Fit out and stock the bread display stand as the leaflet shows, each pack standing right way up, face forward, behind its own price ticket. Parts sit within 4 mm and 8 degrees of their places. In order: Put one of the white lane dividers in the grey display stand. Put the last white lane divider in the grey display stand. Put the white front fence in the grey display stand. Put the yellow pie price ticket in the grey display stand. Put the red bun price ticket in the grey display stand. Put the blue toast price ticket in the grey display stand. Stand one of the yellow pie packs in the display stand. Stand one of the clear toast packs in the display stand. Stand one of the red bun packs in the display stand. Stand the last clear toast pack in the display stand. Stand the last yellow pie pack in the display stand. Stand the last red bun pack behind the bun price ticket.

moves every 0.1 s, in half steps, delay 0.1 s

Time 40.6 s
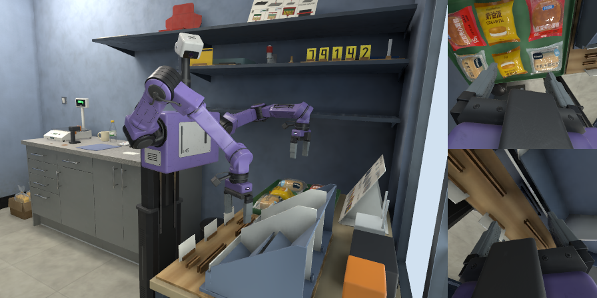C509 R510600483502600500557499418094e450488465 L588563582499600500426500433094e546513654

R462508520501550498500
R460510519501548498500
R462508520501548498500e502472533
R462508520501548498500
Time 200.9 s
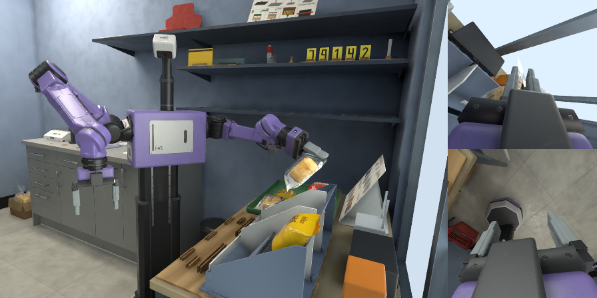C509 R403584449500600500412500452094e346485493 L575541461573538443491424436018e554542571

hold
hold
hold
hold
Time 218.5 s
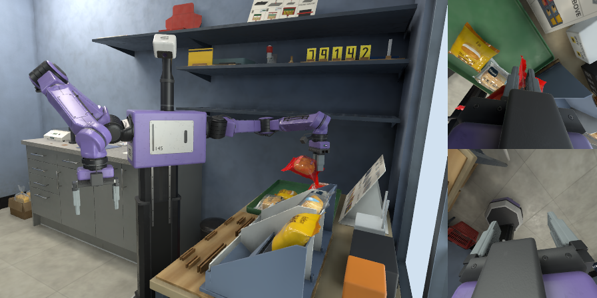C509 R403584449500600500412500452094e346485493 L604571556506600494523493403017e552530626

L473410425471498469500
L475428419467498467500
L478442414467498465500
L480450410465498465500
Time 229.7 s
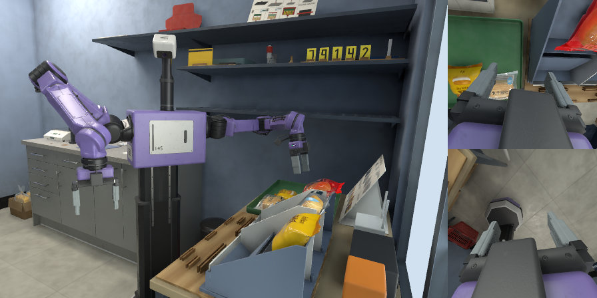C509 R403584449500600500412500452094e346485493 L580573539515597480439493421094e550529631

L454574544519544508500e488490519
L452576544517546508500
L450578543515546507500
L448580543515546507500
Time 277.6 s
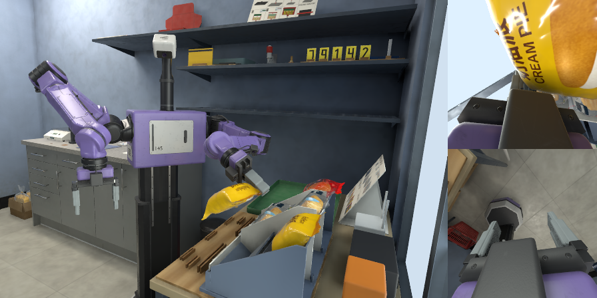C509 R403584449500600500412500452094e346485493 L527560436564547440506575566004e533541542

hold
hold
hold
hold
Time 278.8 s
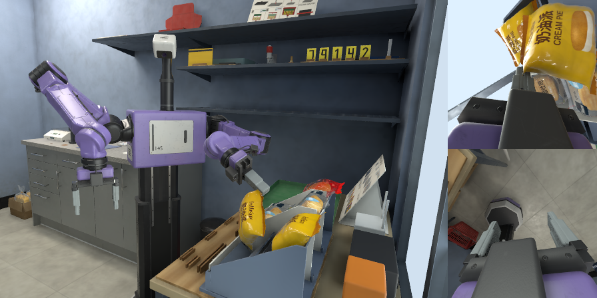C509 R403584449500600500412500452094e346485493 L527560436564548440506575566002e533541542

L506500503496494496500
L512502503493488491500
L518504504489480485500
L524508504486474481500
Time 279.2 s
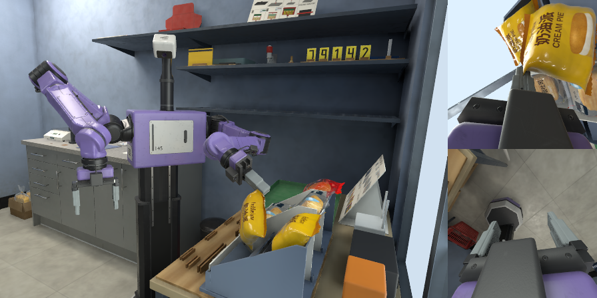C509 R403584449500600500412500452094e346485493 L528560437567546441505576565002e533542541

L526516502482470478500
L528526503482470478500
L526546500488478483500e469532485
L522564498493488489500e477534490
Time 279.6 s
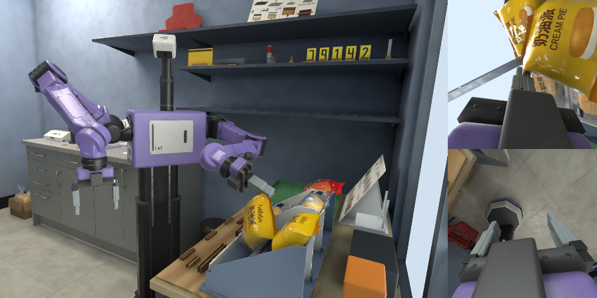C509 R402584449500600500412500452094e346485493 L532563437579533449504581559002e528544538

L519572494e484530497
L517570494
L513560493
L511552495e493496493
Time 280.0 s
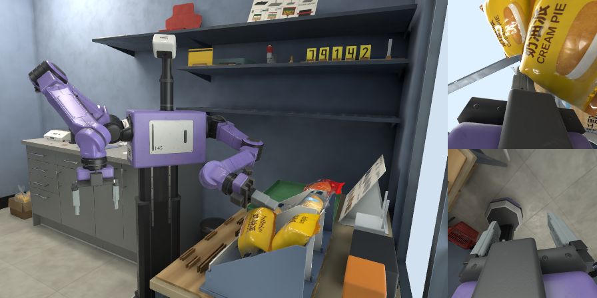C509 R402584449500600500412500452094e346485493 L535573436584528453505582556002e525549537

L511546495e493496493
L511538495
L508526497
L504516498
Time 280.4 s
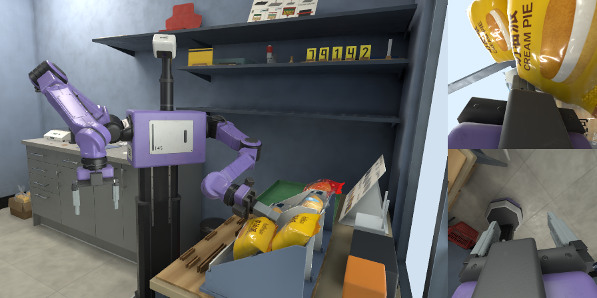C509 R402584449500600500412500452094e346485493 L537581435584528453505583556002e524549537

hold
hold
hold
hold
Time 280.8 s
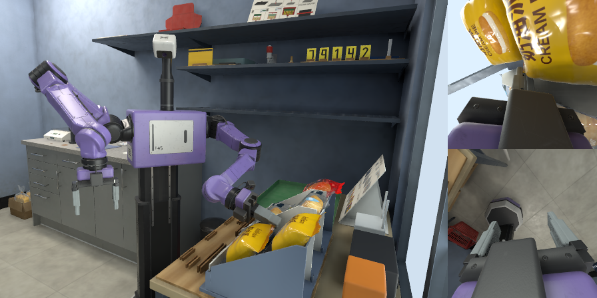C509 R403584449500600500412500452094e346485493 L537583435583528452505582556001e523549537

hold
hold
hold
hold
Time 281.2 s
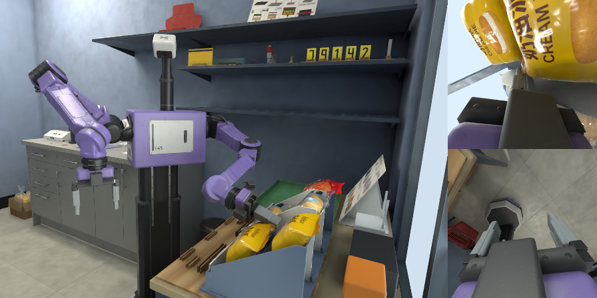C509 R403584449500600500412500452094e346485493 L537583435583528452505582556001e523549537

hold
hold
hold
hold
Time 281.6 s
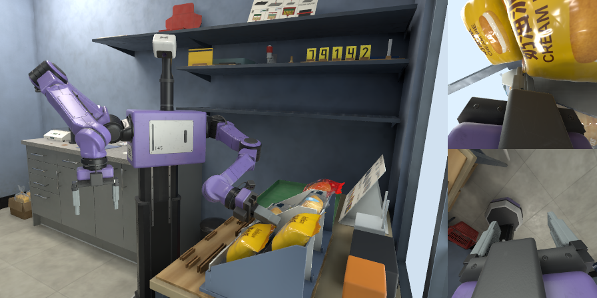C509 R403584449500600500412500452094e346485493 L537583435583528452505582556001e523549537

hold
hold
hold
hold
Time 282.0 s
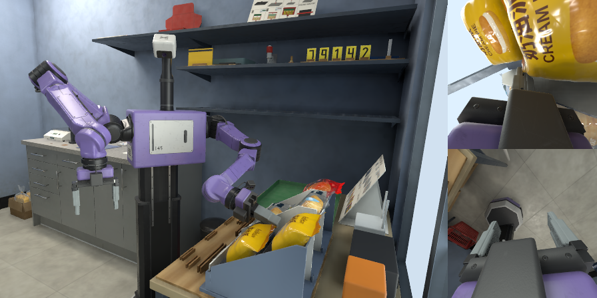C509 R403584449500600500412500452094e346485493 L537583435583528452505582556001e523549537

hold
hold
hold
hold
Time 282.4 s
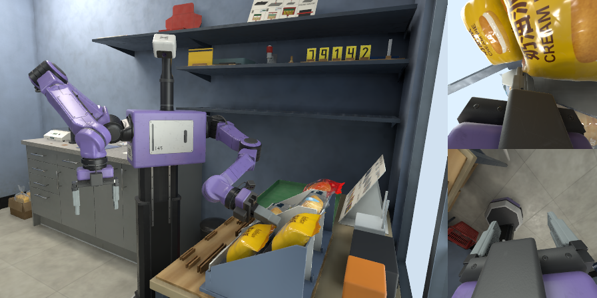C509 R403584449500600500412500452094e346485493 L537583435583528452505582556001e523549537

hold
hold
hold
hold
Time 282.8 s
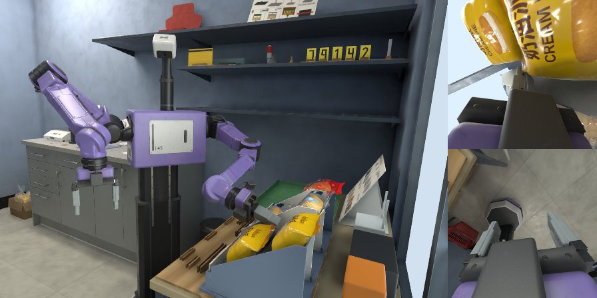C509 R403584449500600500412500452094e346485493 L537583435583528452505582556001e523549537

hold
hold
hold
hold
hold
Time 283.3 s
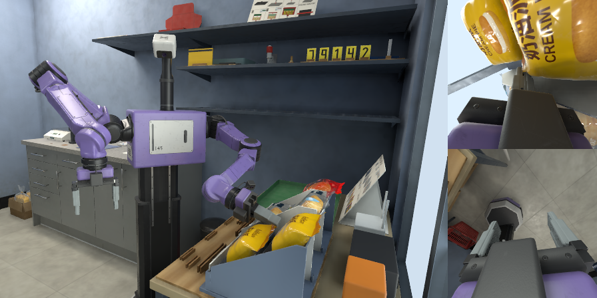C509 R403584449500600500412500452094e346485493 L537583435583528452505582556001e523549537

L500496496500500500513
L499490494
hold
L496492498
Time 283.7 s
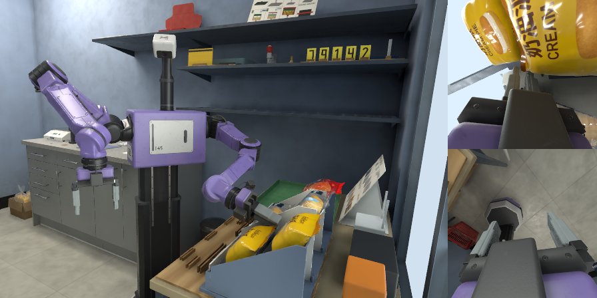C509 R403584449500600500412500452094e346485493 L537582435584528452505582556014e523549536

L481486510
L460474520
L443462531
L437450534500500500530e506506505
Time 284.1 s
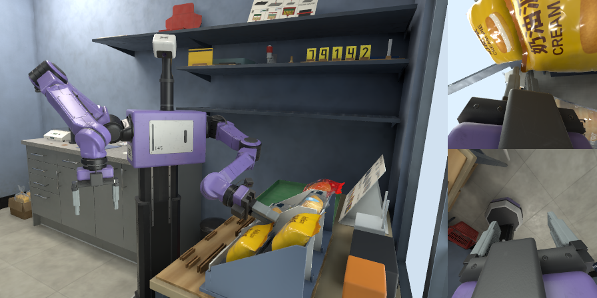C509 R403584449500600500412500452094e346485493 L535580435583528452505582556014e524548536

L451426532
L472408523
L493404511
L506418505e508476499
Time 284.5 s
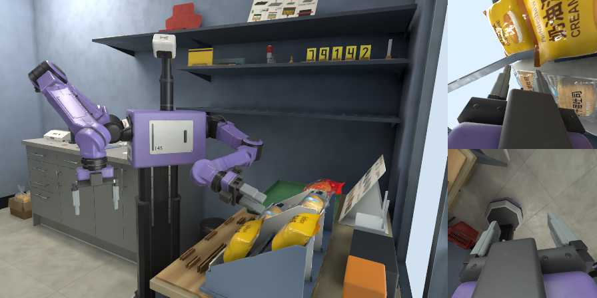C509 R402584449500600500412500452094e346485493 L526569440583528452505582556044e525548537

L508446501e504484498
hold
hold
hold
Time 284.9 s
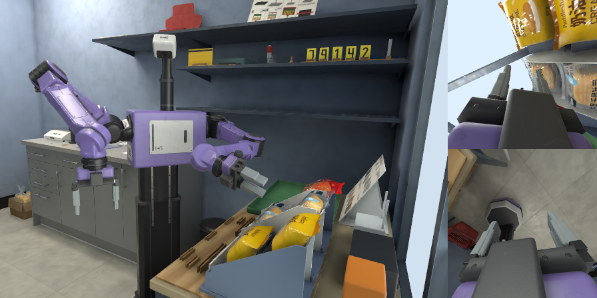C509 R403584449500600500412500452094e346485493 L527559441583528452505582557044e527544537

hold
B500500499
B500500493
B499500480
R498500500 L498500500 B498500465
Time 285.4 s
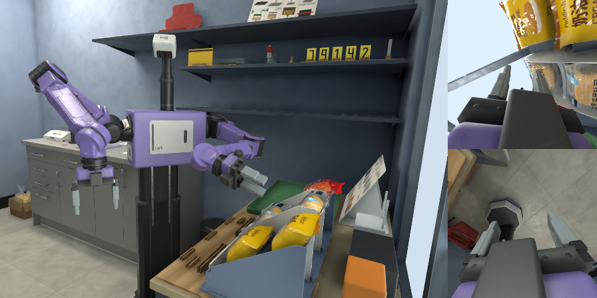C509 R402584449500600500412500453094e345485493 L526559440583528452505582556044e526544537

L494498500 B497500453
R494500502 B497500442
L494498500 B496500433
R498500502 B496500428
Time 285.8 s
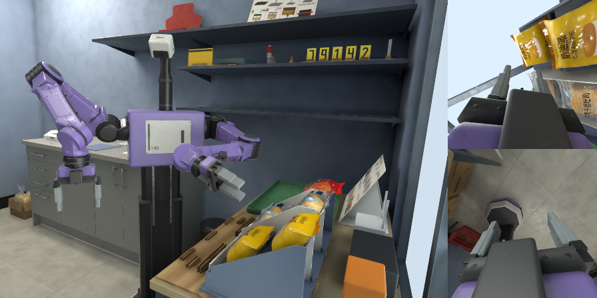C509 R384584454500600500406500465094e334485505 L506559429576528441512582555044e519544525

B496500426
B496500426
L500500500 B496500428
B496500434
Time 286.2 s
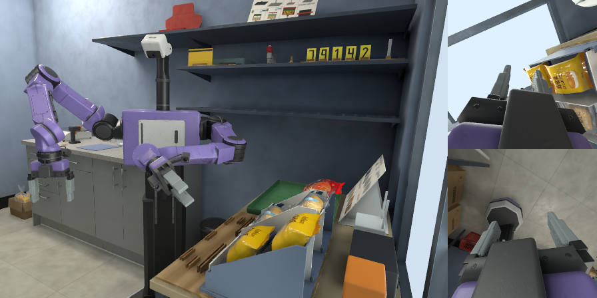C509 R356584467500600500401500486094e318485528 L469559416562528426524582551044e503544507

B497500443
B497500454
L504500500 B498500466
B499500480
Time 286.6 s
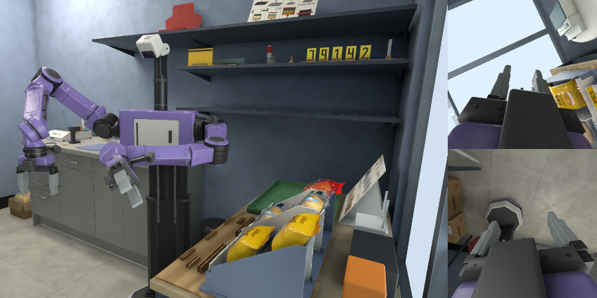C509 R336584482501600500400501504094e310485549 L439559412548528417533582546044e488544496

R504498498 L506500499 B497500493
R504500495 B486500500
B471500502
B462500501
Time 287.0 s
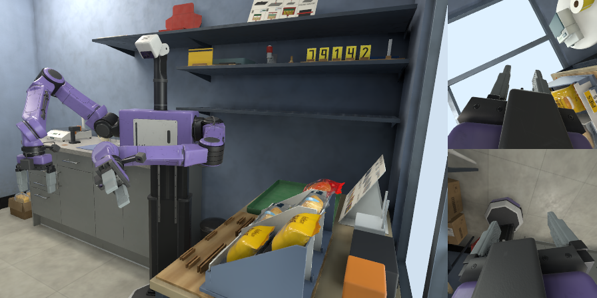C509 R333584487500600500400500507094e309485555 L433559413545528415534582546044e485544496

R501492515 L502488517 B464500500
B475500499
B490500502
B499500513
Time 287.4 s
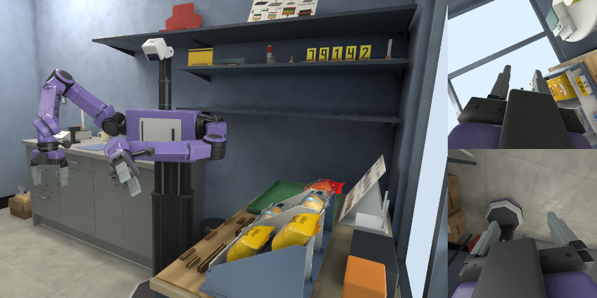C509 R334583504500600499400500507094e310485569 L435557431545527415534583544044e487544510

B500500529
R504500496 L505502497500498500500 B498500545
L508492512 B496500558
B495500566
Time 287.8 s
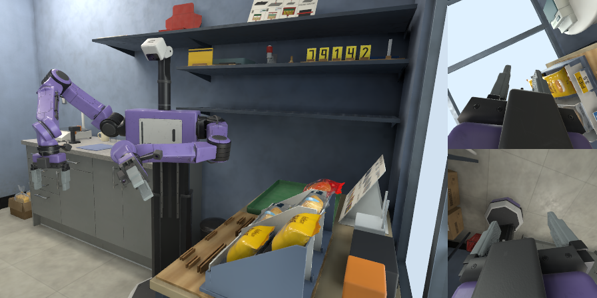C509 R342585494501600500400501500094e313485561 L448560429551528419531582548044e493544515

L505500502 B495500571
R500504494 B495500572
B495500569
B496500561
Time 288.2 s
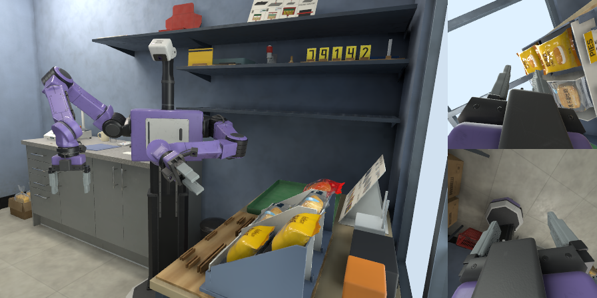C509 R366584483500600500402500479094e324485542 L483559441567528431520582553044e510544534

B497500551
B497500538
R496500500 L496500498 B498500522
L494500496
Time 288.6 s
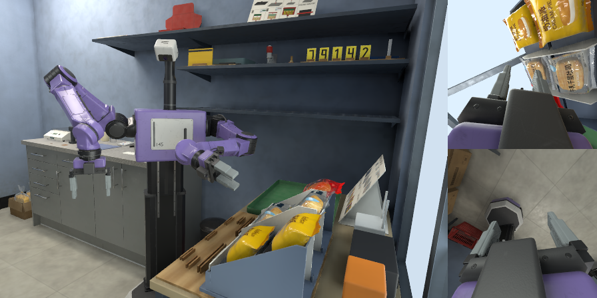C509 R386584478500600500407500464094e335485528 L508559455577528443511583555044e520544550

R494500500 L492500496
R496500500
hold
hold
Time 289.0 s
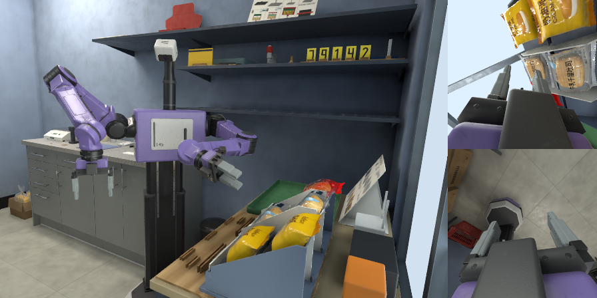C509 R387584477500600500407500463094e336485527 L509559455578528444511582556044e520544551

hold
hold
hold
Le500492498
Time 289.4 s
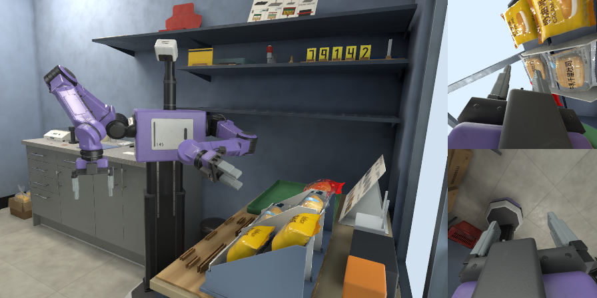C509 R387584477500600500407500463094e336485528 L509559455578528444511582555044e520544551

Le504464496
Le502434492
Le500416492
Le492406494
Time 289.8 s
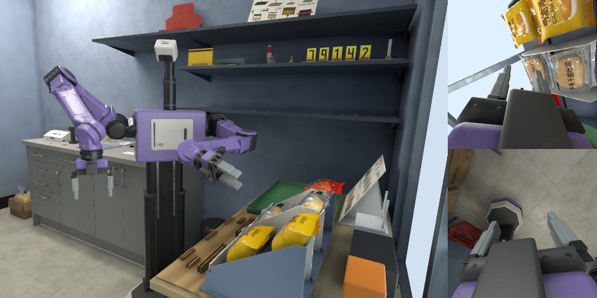C509 R387584477500600500407500463094e336485528 L509559455578527443511583555044e520539550

Le484408494
Le474406495
Le466408497
Le458410499
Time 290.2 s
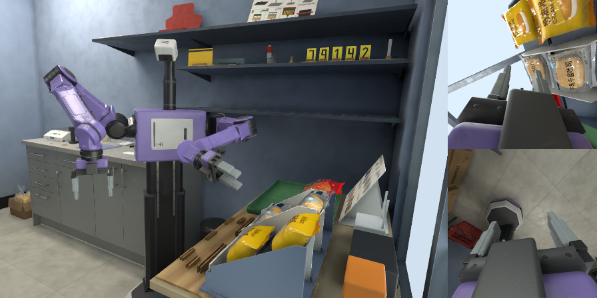C509 R387584477500600500407500463094e336485527 L509559455578527443512583555044e518525549

L502498502e462430501
L502498502
hold
hold
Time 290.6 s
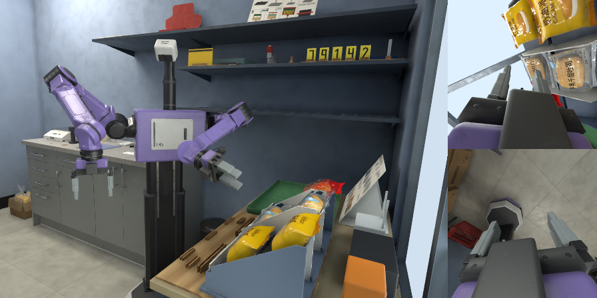C509 R387584477500600500407500463094e336485528 L509559455578527443511583555044e512513549

hold
hold
hold
L518500520500496508540
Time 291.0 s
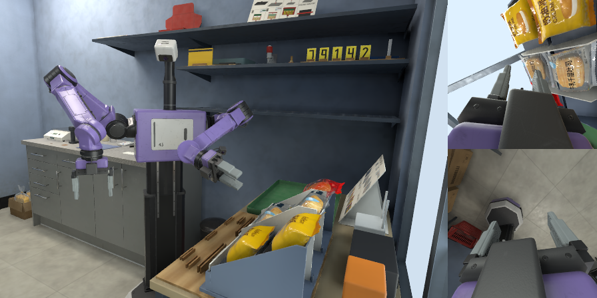C509 R387584477500600500407500463094e336485528 L509559455578528444511582555044e512512549

L541504543502490516540
L570506571503486528540e575472546
L586508588503482536518e593472564
L596508600503480540500e604476580
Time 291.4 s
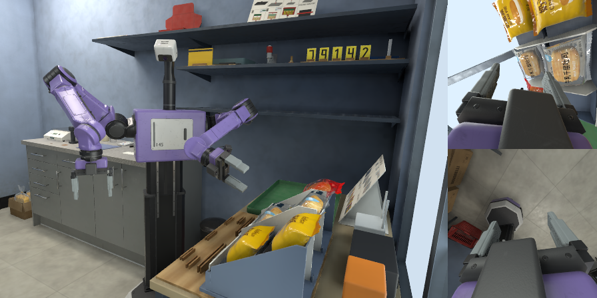C509 R387584477501600500407500463094e336485528 L516559462577536448500582557094e518509553

L598510604503478542500e602482590
L598508606505476542500e598488598
L596508606505476542500e594496606
L596508606505476542500e586502612
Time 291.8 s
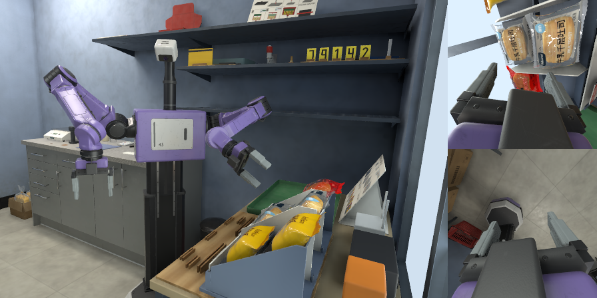C509 R387584477500600500407500463094e336485528 L532561479573554457475579557094e535506566

L596508606505478542500e581512618
L596508606505478542500e573524622
L596508606505478542500
L596508606505478542500
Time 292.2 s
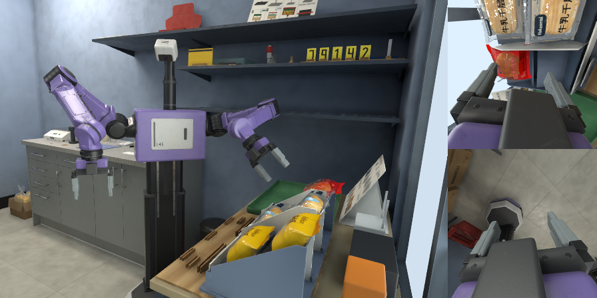C509 R387584477500600500407500463094e336485527 L548562495562571467451568554094e549507585

L594508604505476542500
L592506604505476542500
L592506604505476542500
L592508606503478542500
